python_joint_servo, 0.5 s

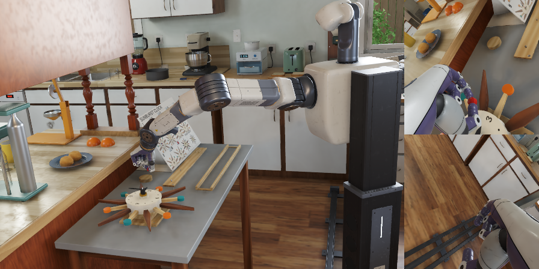R joints 103 70 -109 127 56 -63 67, 500 -270 1017, 0 0 -100, 100 0 0, 27, tips 16 18 107, 16 76 107, 6 44 74, -10 41 66, -22 39 60. L joints 59 118 -94 90 130 -23 -32, 283 718 953, 3 -1 -100, -95 -32 -3, 2, tips 18 -34 106, 18 -58 108, 6 -45 63, -10 -43 56, -22 -42 50. Torso joints 733. Base. Camera -1326 917 1593, 92 -24 -30, -28 -96 -8
right.servo_j([1.803, 1.220, -1.911, 2.213, 0.969, -1.105, 1.168])
right.gripper.move(0.027)
right.move_thumb(0.016, 0.018, 0.107)
right.move_index(0.016, 0.076, 0.107)
right.move_middle(0.006, 0.044, 0.074)
right.move_ring(-0.010, 0.041, 0.066)
right.move_little(-0.022, 0.039, 0.060)
left.servo_j([1.033, 2.053, -1.640, 1.574, 2.263, -0.406, -0.557])
left.gripper.move(0.002)
left.move_thumb(0.018, -0.034, 0.106)
left.move_index(0.018, -0.058, 0.108)
left.move_middle(0.006, -0.045, 0.063)
left.move_ring(-0.010, -0.043, 0.056)
left.move_little(-0.022, -0.042, 0.050)
torso.move(0.733)
base.move(0.000, 0.000, 0.000)

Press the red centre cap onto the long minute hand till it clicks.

right.servo_j([1.803, 1.219, -1.911, 2.212, 0.969, -1.106, 1.168])
right.gripper.move(0.026)
right.move_little(-0.021, 0.039, 0.060)
left.servo_j([1.318, 2.091, -1.879, 1.404, 2.380, -0.534, -0.851])
left.gripper.move(0.000)
left.move_thumb(0.019, -0.046, 0.100)
left.move_index(0.021, -0.046, 0.102)
